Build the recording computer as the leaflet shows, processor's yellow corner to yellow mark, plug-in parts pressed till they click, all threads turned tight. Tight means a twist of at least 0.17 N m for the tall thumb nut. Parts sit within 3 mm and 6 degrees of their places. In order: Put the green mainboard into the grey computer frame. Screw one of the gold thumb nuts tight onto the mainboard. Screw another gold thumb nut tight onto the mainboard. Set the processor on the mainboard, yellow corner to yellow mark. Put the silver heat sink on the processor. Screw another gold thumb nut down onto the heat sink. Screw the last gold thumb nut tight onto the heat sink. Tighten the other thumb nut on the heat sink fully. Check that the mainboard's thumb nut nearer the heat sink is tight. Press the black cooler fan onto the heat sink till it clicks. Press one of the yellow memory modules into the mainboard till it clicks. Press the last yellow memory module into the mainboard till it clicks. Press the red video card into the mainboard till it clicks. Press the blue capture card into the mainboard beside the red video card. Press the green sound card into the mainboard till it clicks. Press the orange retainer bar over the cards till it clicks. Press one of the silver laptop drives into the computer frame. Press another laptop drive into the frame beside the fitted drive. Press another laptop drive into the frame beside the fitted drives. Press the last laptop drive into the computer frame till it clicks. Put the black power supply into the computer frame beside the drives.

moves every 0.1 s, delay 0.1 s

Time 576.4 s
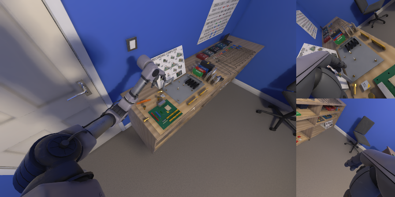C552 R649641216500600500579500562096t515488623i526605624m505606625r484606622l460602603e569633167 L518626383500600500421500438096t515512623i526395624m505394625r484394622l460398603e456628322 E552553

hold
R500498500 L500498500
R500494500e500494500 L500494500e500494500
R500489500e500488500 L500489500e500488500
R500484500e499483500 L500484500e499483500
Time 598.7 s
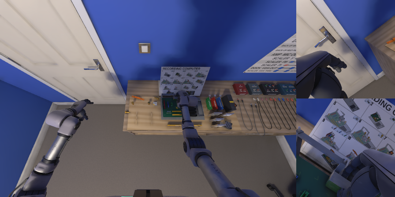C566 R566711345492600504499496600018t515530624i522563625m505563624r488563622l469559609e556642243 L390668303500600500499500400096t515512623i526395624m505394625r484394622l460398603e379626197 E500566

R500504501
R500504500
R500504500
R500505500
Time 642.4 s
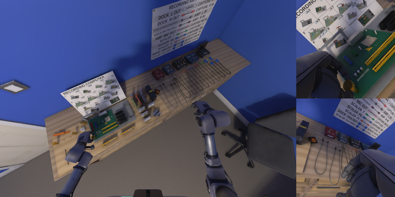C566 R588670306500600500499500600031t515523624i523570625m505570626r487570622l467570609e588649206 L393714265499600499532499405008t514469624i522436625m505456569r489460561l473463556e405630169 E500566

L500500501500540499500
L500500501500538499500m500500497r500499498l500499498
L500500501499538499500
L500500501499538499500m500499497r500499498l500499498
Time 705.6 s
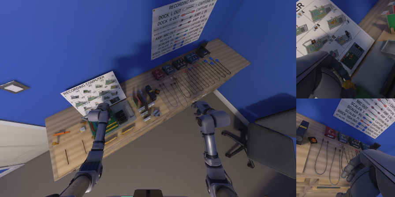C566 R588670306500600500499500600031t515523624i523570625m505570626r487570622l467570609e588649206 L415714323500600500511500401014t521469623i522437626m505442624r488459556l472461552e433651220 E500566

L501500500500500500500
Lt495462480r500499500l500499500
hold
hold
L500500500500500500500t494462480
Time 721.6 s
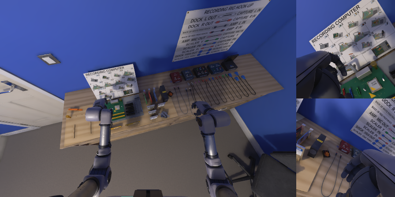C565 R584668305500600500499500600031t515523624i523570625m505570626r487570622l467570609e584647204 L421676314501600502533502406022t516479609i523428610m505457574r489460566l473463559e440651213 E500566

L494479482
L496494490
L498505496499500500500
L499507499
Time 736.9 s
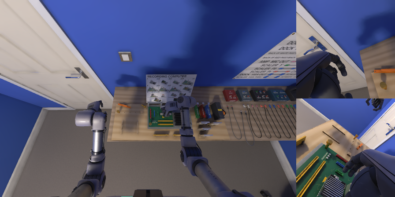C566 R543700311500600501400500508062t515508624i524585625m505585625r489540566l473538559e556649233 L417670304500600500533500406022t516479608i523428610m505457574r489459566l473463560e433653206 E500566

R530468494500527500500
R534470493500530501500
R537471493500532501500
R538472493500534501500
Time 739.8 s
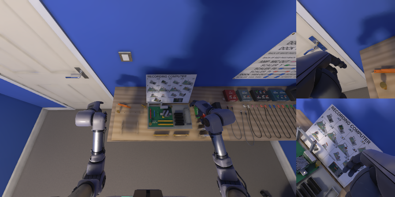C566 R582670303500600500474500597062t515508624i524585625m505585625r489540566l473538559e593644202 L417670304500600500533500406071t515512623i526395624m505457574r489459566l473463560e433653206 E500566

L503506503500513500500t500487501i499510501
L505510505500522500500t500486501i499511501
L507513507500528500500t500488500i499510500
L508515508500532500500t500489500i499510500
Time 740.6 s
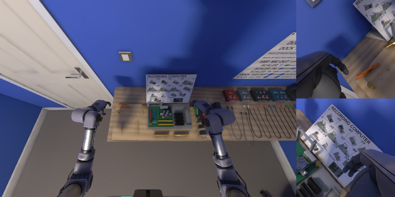C566 R582670303500600500474500597062t515508624i524585625m505585625r489540566l473538559e593644202 L422679309500600500468499405034t515486624i524417626m505457574r489459566l473463560e417649208 E500566

L508516509500535499500t501500500i500503500
L508515509500535499500t500504500i500501500
L509515508500534500500t500501500i500502500
L509516509500535500500t499500500i500502500
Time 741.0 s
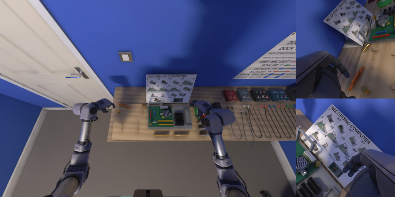C566 R582670303500600500474500597062t515508624i524585625m505585625r489540566l473538559e593644202 L425686312500600500427500432026t515482624i523425626m505457574r489459566l473463560e413647218 E500566

L509516509500535499500t500494500i499506499m500500499r500500499l500500499
L508517508500532499500t500499500i500501500m500499500r500501500l500499500
L507520507500529500500i500501500m500499500l500499500
L506526506500523500500t500499500i500498500m500500501r500500501l500500501
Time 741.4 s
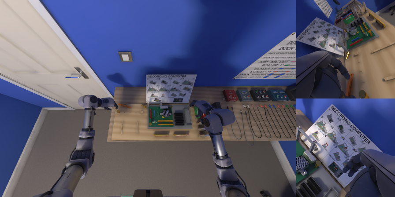C566 R582670303500600500474500597062t515508624i524585625m505585625r489540566l473538559e593644202 L429693315500600500403500475021t515479624i523430625m505457574r489460565l473462559e418645234 E500566

L504530504500516500500t500499500i500499500
L501527501500508501500
L501520501
L500511500
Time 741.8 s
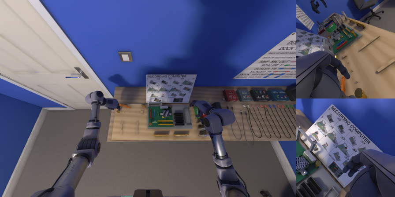C566 R582670303500600500474500597062t515508624i524585625m505585625r489540566l473538559e593644202 L431703317501600500400501499022t515479624i523428626m505456575r489460566l473462560e424642245 E500566

hold
hold
hold
L500507500501500500500
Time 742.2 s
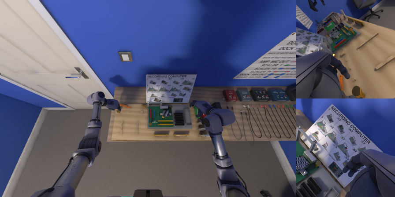C566 R582670303500600500474500597062t515508624i524585625m505585625r489540566l473538559e593644202 L431707317500600500400500500022t515479624i523428626m505456575r489460566l473462560e425641245 E500566

L500515501
L500519501
L500517501
L499515500
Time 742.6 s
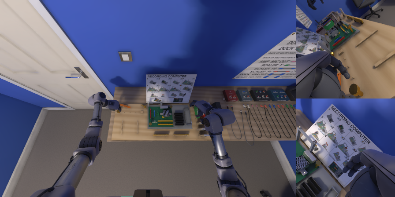C566 R583670303500600500474500597062t515508624i524585625m505585625r489540566l473538559e593644202 L431712318500600501400500500022t515479624i523428626m505456575r489460566l473462560e426641247 E500566

L499513500
L500508500
hold
hold
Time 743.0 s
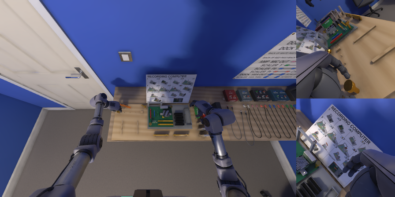C566 R582670303500600500474500597062t515508624i524585625m505585625r489540566l473538559e593644202 L431718318500600501400500500022t515479624i523428626m505456575r489460566l473462560e427639250 E500566

Lt500499500i500502500
Lt500495500i499505500
hold
Lt500496500i499505500
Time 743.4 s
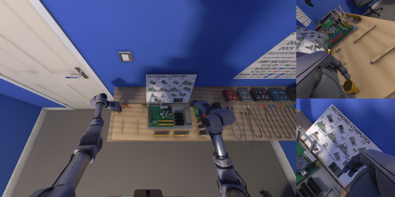C566 R582670303500600500474500597062t515508624i524585625m505585625r489540566l473538559e593644202 L431718317500600501400500500017t515477624i522431626m505456575r489460566l473462560e427639249 E500566

Lt500496500i499505500
Li500505500
Lt500496500i499505500
Li500504499m500500499l500500499
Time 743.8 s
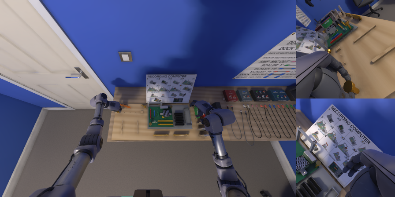C566 R582670303500600500474500597062t515508624i524585625m505585625r489540566l473538559e593644202 L431718317500600501400500500012t515473624i522436626m505456575r489460566l473462560e427639249 E500566

Lt501487496i499513495m500500497r500500498l500500498
Lt502478493i498522491r500500497l500500497
Lt503475491i498524489m500500497r500500497
Lt505475491i498524489m500500497r500500497l500500498
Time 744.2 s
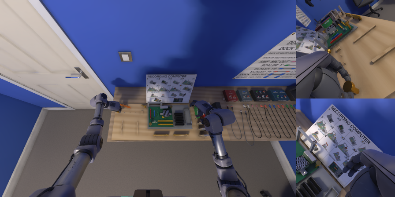C566 R582670303500600500474500597062t515508624i524585625m505585625r489540566l473538559e593644202 L431718317500600501400500500008t513471624i522438625m505456572r489460564l473462558e427639249 E500566

Li498524489m500500497r500500497l500500498
Lm500500497r500500497l500500498
Lm500500497r500500497l500500498
L500498500
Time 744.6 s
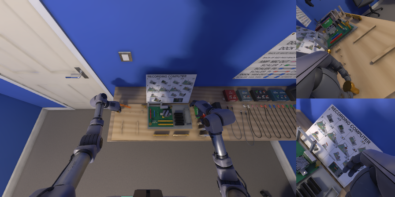C566 R582670303500600500474500597062t515508624i524585625m505585625r489540566l473538559e593644202 L431718317500600501400500500008t512470624i522438625m505456568r489460560l473462555e427639249 E500566

L500492500m500500497r500499497l500499498
L499484500
L499474500t507476491i498525489m500500497l500499498
L500466500m500499498r500499499l500499498
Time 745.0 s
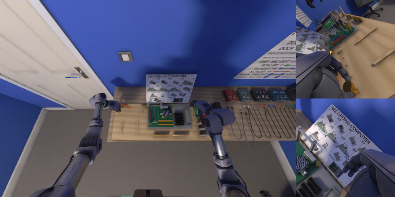C566 R582670303500600500474500597062t515508624i524585625m505585625r489540566l473538559e593644202 L431713317500600501400500500008t512470624i522439625m505456565r488459557l473461553e426640247 E500566

L500463500
L500465501
L500475500
L500483500
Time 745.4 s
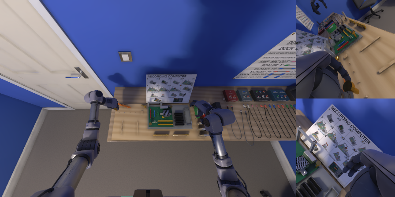C566 R582670303500600500474500597062t515508624i524585625m505585625r489540566l473538559e594644202 L431698317500600501400500500008t513470624i522438625m505455563r488458556l472461551e423642243 E500566

L500491500
hold
hold
hold
Lt507476492r500499499l500499499
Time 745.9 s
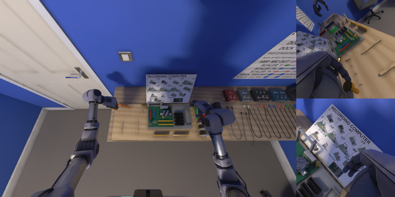C566 R582670303500600500474500597062t515508624i524585625m505585625r489540566l473538559e593644202 L431695317500600501400500500008t513470624i522438625m505455563r488458556l472461551e422642242 E500566

hold
hold
L501500501
hold
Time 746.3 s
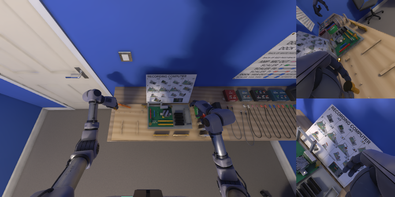C566 R582670303500600500474500597062t515508624i524585625m505585625r489540566l473538559e593644202 L431695317500600501400500500009t514471624i522439625m505455563r488457555l472460550e422642243 E500566

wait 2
B500499500
B500495500
B500488500
B500478500
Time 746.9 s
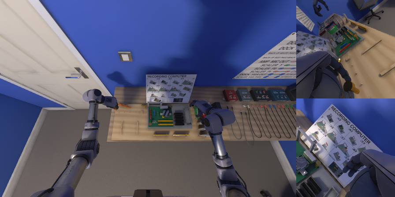C565 R584671307500600500473500596062t515508624i524585625m505585625r489540566l473538559e596645207 L432696320500600501400500499009t514471624i522439625m505455563r488457555l472460550e425643245 E500566

B500469500
B500461500
B500454500
B500447500
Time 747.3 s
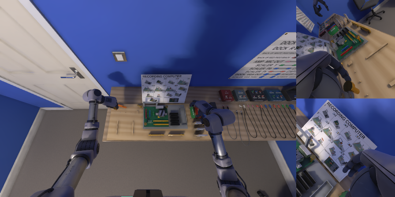C565 R586669304500600500473500596062t515508624i524585625m505585625r489540566l473538559e599643204 L435694318500600501400500499009t514471624i522439625m505455563r488457555l472460550e427641243 E500566

B500442501
B500436501
Lt507475491 B499433500
B499430500
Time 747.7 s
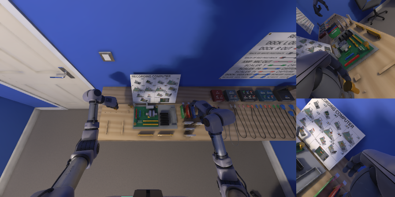C566 R580672304500600500474500597062t515508624i524585625m505585625r489540566l473538559e591646204 L428697319500600501400500499009t514471624i522439625m505455563r488457555l472460550e420644244 E500566

B500427500
L501500500 B500428500
B500429500
B500430501
